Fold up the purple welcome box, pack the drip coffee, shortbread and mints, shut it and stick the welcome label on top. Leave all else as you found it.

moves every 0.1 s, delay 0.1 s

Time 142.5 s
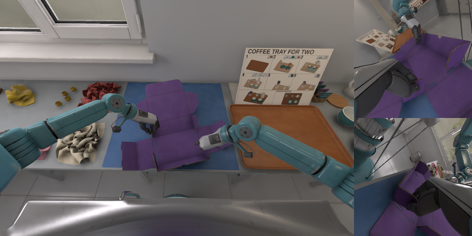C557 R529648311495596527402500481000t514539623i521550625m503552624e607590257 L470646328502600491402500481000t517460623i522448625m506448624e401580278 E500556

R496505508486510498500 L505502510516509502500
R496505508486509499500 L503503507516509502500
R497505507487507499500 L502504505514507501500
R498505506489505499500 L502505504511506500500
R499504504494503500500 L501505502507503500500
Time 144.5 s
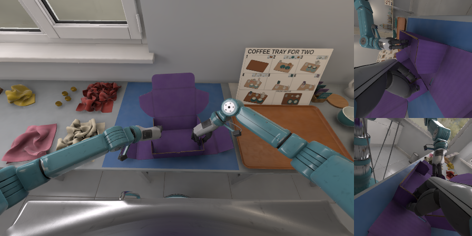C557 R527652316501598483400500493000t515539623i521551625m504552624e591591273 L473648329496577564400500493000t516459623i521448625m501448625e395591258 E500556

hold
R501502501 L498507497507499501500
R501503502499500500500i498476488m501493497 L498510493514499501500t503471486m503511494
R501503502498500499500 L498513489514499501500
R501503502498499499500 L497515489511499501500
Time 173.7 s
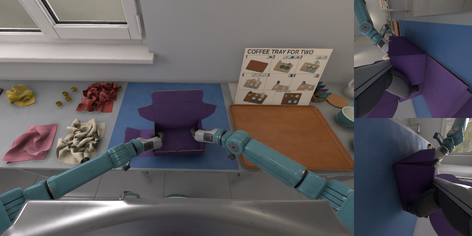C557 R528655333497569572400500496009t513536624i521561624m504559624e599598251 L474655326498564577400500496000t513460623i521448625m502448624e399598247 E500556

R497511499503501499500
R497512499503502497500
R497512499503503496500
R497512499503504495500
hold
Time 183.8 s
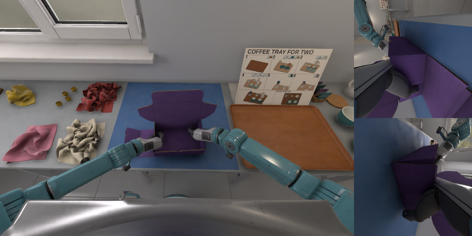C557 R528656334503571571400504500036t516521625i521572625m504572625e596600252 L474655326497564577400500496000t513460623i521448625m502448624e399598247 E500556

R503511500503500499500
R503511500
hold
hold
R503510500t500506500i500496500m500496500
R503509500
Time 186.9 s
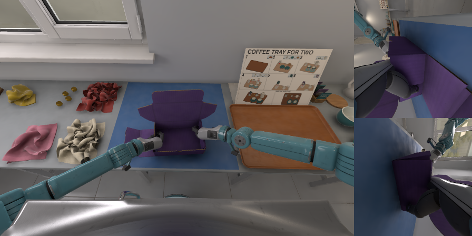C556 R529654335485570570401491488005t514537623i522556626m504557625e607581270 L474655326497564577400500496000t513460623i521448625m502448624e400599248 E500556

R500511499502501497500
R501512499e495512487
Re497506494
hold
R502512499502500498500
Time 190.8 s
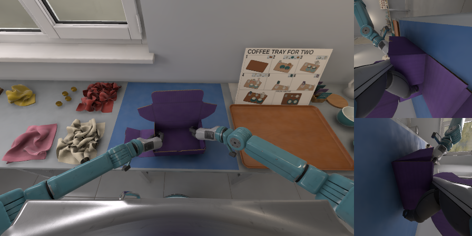C557 R529655334495572569400498495036t515522624i521572625m504572625e600596255 L474655326497564577400500496000t513460623i521448625m502448624e399598247 E500556

R501502499
R500499500
R500498500
R500498500
R500498501
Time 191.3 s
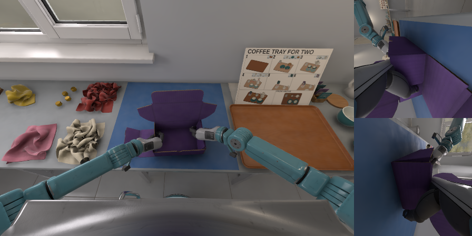C557 R529654334496570571400499494036t515522624i521572625m504572625e601596253 L474655325497564577400501496000t513460623i521448625m502448624e399598247 E500556

R499499501
hold
hold
R500500501
Rt500503500i500497500m500497500
R500500501500499501500t500505500i500495500m500495500
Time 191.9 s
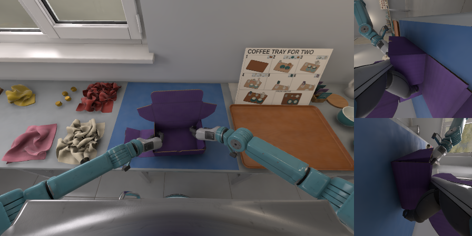C557 R529653334495569572400499494035t515522624i522572625m504572625e601596252 L474655325498564577400501496000t513460623i521448625m502448624e399598247 E500556

R500500501500497502500i499500500
R501501501500497503500t500504500i500501500m500495500
R501501501500497503500t500503500i500502500m500495500
R501501501499498502500t500503500m501500500
R501500501499498502500t500503501
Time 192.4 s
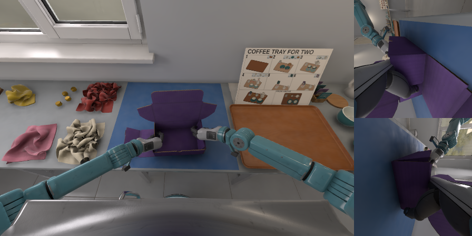C557 R529653334489569571401495490026t515528624i521572626m504566626e604592257 L474655325497564577400501496000t513460623i521448625m502448624e399598247 E500556

R501501500500497502500t500503500
R501501501500498502500t500504500
R501502501500498502500t500505500
R500503501
R500504501t500504500
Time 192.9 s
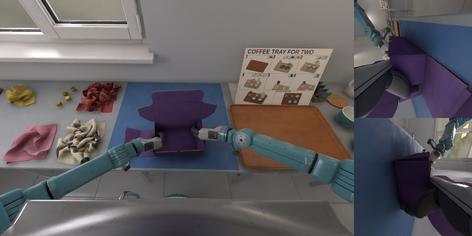C557 R529653334484569571401492486022t516533625i521572626m505568626e607588261 L474655326497564577400501496000t513460623i521448625m502448624e399598247 E500556

R500506500t500504500e497505497
R501509500t500504500e496507495
R501511500t499504500
Rt500506498i500495499m500497499
Rt502519492i499486497m500492497
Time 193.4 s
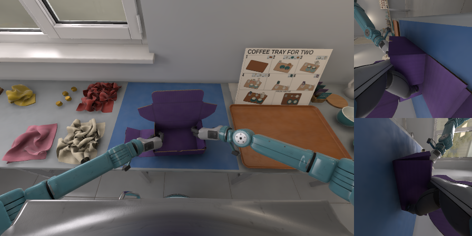C556 R529654335484570570401490488018t515537625i521571625m505568626e606588263 L474655326497564577400501496000t513460623i521448625m502448624e400599248 E500556

Rt504530485i499479494m500488496
Rt505532483i499480493m500489495
Rt503532484i499483494m500491497
R500511495
R501502503500500500500t502531484e500500500 L501502503500500500500
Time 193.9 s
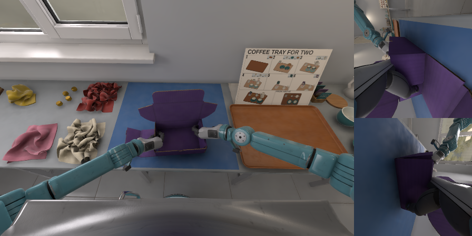C556 R530653337486568572401497483009t518539624i521564624m504562624e607586265 L475655326497564577400500495000t513460623i521449625m502448624e400599248 E500556

hold
hold
hold
Rt504529484m500491496
hold
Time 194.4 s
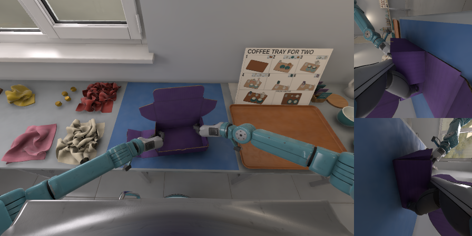C557 R532653338488569571401497485004t516542623i520561624m504561624e606586265 L475654326497564577400501495000t513460623i521449625m502448624e400599247 E500556

hold
R493502494502498501500e497509490
Re494516483
Re491519480
Re490519479
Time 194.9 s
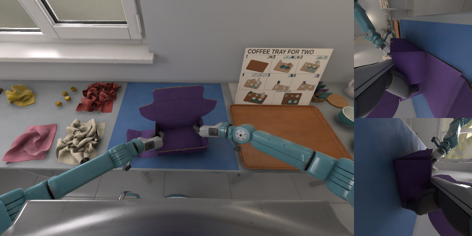C557 R531653337487569571401497485004t516542623i520560623m504561624e604590260 L475654326497564577400501496000t513460623i521449625m502448624e400599247 E500556

Re488519479
Re486518479
Re484518479
Rm501493497e482518480
R496502495e485514483
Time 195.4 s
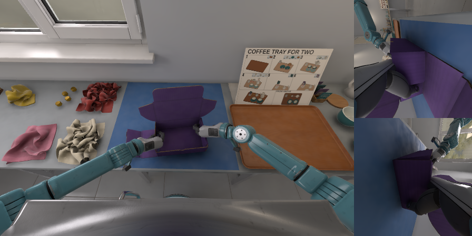C557 R531653337487569571401497485004t516542623i520560623m504561624e599597253 L475654326497564577400501496000t513460623i521449625m502448624e400599246 E500556

Re491508489
hold
hold
R494502491502500501500 L496505501500501501500
R492502487501502502500 L493505502500502501500
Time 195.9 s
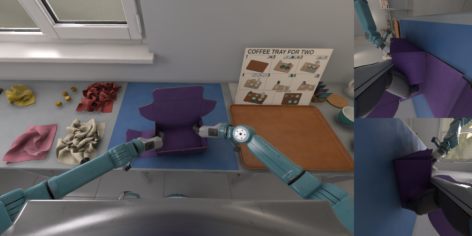C557 R531653337488569571401497486004t516542623i520560623m504561624e595601249 L475654325497564577400501496000t513460623i521449625m502448624e400599246 E500556

R491502485501503502500 L492505502500503500500
R491502485502504502500 L492505503500503500500
R491502485502504502500 L492505503500502501500
R491502486502503503500 L493505503500502501500
R493502490 L495505503
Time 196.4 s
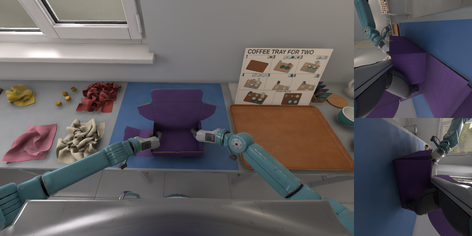C557 R528653331495569572400495497004t516542623i520560623m504561624e591605240 L472654326502563577400500502000t513460623i521449625m502448624e395595250 E500556

hold
L497505502
Rt503531482
L497506502
R496502495502496502500 L497510501
R496502495502495503500 L497514499
R497503495502494503500 L496514499499498501500
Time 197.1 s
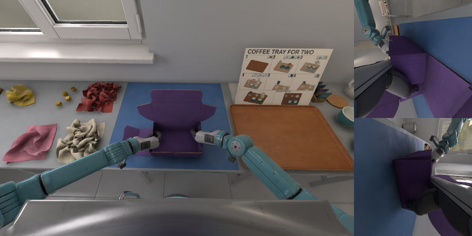C557 R528654330495569572400495498004t516542623i520560623m504561624e591605239 L472655326502563578400500503000t513460623i521449625m502448624e395595250 E500556

Rt503532483i500488496m500494498 L496514500
R497504495502495502500t503532483i500489496
R497506495t503533482
R497509495t503532482
R497511495t503532483
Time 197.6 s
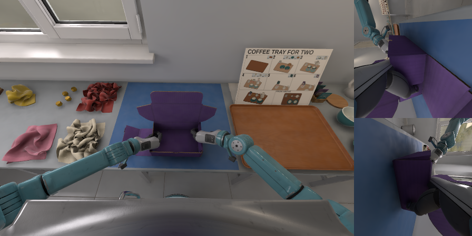C557 R528654331493569572400493496004t516541623i520559624m504560624e593604241 L472655326502563577400501502000t512460623i521449625m502448624e396595250 E500556

R497512495t504531484i500487494m500493496 L496513500
hold
hold
R497512495502496499500t504529486i501490496m501495498
R497512495503498498500t503523490i501494498m501497499
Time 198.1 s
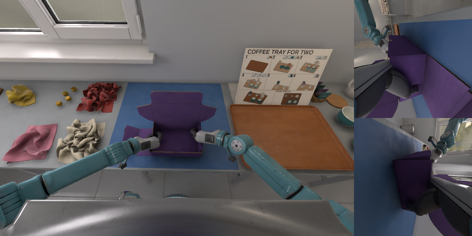C557 R528654331493570571400493497004t515540624i520558623m504559623e592604241 L472655327502563577400501502000t512460623i521449625m502448624e396595250 E500556

R496512495503498498500t502519492i501496498m500498499
R496513496502497499500t502516494i500497499m500498499
R496513496502497499500t502514495i500498499m500498499
R496512496t502512496i500499500m500499500
Rt502512496
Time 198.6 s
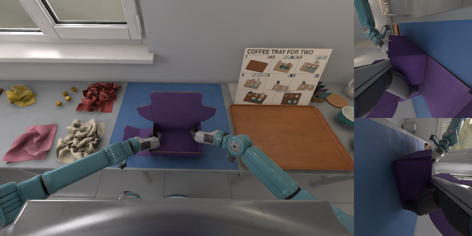C557 R528654331496570571400495499005t514540624i521560623m504561624e590605240 L472655326501564577400500502000t512460623i521449625m502448624e396595251 E500556

Rt503511496i500499500
Ri500500499
Rt503510497i500501500
Rm501500500
R497515497
R497518497504499498500
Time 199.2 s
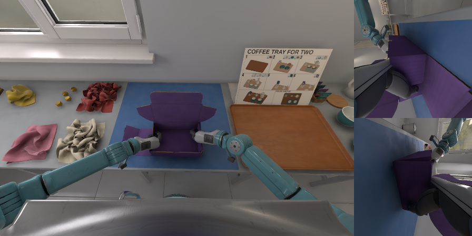C557 R527654331495570571400495498007t513539624i521561624m505561624e590605240 L472655326501564577400500502000t512460623i521449625m502448624e396595250 E500556

R497518496
Rm499500500
hold
hold
R497510497t503509497
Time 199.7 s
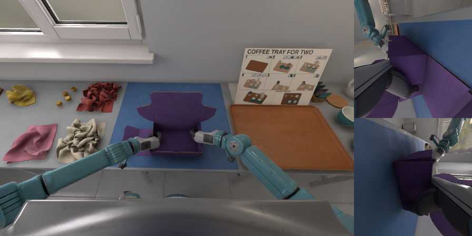C556 R527655331496571570400495499007t513539624i521561624m504561624e589606240 L472655327501564577400500502000t512460623i521449625m502448624e396595251 E500556

R497504497t503503499i500499501
R497501497t502497500m500500501
R497501497t502495500i500499501
R498501498t502496500
R499500499
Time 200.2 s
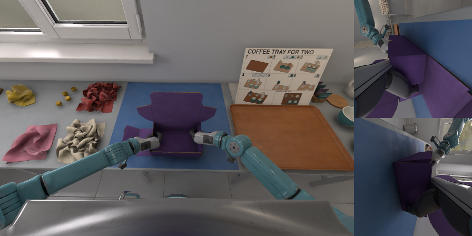C557 R527654329496569572400497497012t515533624i521561625m504561625e590605239 L472655326501564577400500502000t512460623i521449625m502448624e396595250 E500556

Rt501499500
R500501500501500500500
hold
Rt500501500
R500502502t500503500i500499500m500497500
R501504504500502498500t500505500i500496500m500495500
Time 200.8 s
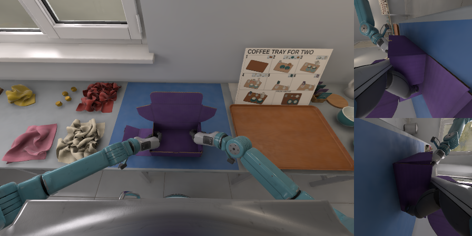C557 R527654329496568573400497497012t516533624i521560625m504560625e590605238 L472655326501564577400500502000t512460623i521449625m502448624e396595250 E500556

R501505506499505497500t499505500m500495500
R501506505t499500500i500496500m500495500
R501507504t500506498i500497499m500498499
R502507503500500499500t502519493i500490496m501494497
R502507503t504531486i499483492m501490495
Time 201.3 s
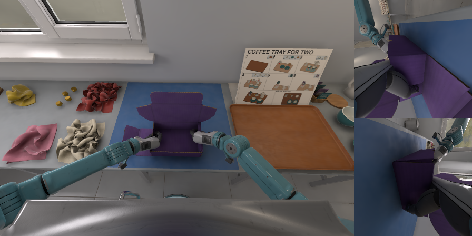C557 R527655330500570572400499501005t515537624i521557625m504557625e587607238 L472655326501564577400500501000t512460623i521449625m502448624e396595250 E500556

Rt505533484i499481491m501489494
Ri499480491m500488494
Rt505532484
hold
Lt505476489i498515492m502508496
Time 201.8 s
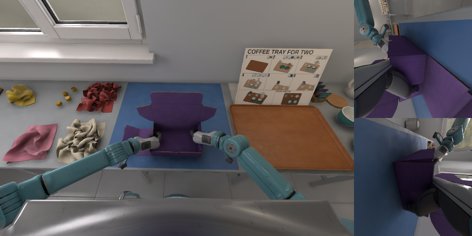C557 R527655330501570571400500502003t514538624i516556624m503556625e586607238 L472655326501564577400500502000t512460623i521449625m502448624e396595250 E500556

Lt502492497i499505498m501502499
Lt500501500i499499500m500499500
Li497498500m500498500
L496511500501500501500t501501500i500497500m499498500
Lt501501500i500497500m499498500
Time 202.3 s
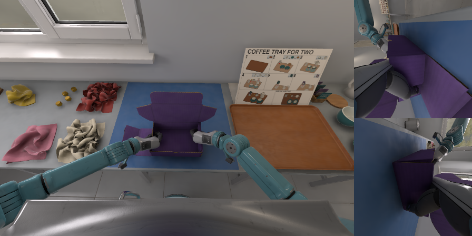C557 R527655330501571571400500502003t514538624i516556624m503556625e586607238 L472656326501565576400500501001t512463623i522447625m502446624e396595251 E500556

Lt501505500i500493500m499493500
Lt502512500i499488500m500488500
L497509500t503519500i499483501m501485501
Lt504525499i499481501m502483501
Lt503526499i500483501m502483501
